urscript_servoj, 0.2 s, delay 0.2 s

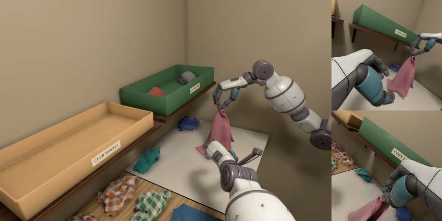R joints 22 21 -5 129 33 -84 0, 599 -166 1086, 26 13 -96, 87 41 29, 0, tips 21 52 151, 30 67 153, 6 69 153. L joints 12 59 -39 128 30 -14 72, 468 71 995, 8 -83 -55, -96 9 -27, 50, tips 21 -23 153, 30 -93 155, 6 -93 155. Torso joints 569. Base. Camera 200 773 1518, 57 -71 -41, -79 -61 -5
servoj([0.3792, 0.3590, -0.0857, 2.2435, 0.5787, -1.4737, -0.0013]) # right
rq_move(255) # right
set_thumb([0.021, 0.052, 0.151]) # right
set_index([0.030, 0.067, 0.153]) # right
set_middle([0.006, 0.069, 0.153]) # right
servoj([0.2076, 1.0246, -0.6891, 2.2405, 0.5183, -0.2481, 1.2598]) # left
rq_move(148) # left
set_thumb([0.021, -0.023, 0.153]) # left
set_index([0.030, -0.093, 0.155]) # left
set_middle([0.006, -0.093, 0.155]) # left
set_torso([0.569])
set_base([0.000, 0.000, 0.0000])

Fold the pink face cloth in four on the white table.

servoj([0.4980, 0.3477, -0.0886, 2.2985, 0.5584, -1.6035, 0.0907]) # right
set_thumb([0.022, 0.056, 0.149]) # right
set_index([0.029, 0.065, 0.152]) # right
set_middle([0.006, 0.068, 0.152]) # right
servoj([0.2099, 1.0258, -0.6898, 2.2424, 0.5189, -0.2523, 1.2597]) # left
rq_move(147) # left
set_index([0.030, -0.094, 0.155]) # left
set_base([0.000, 0.000, 0.0001])
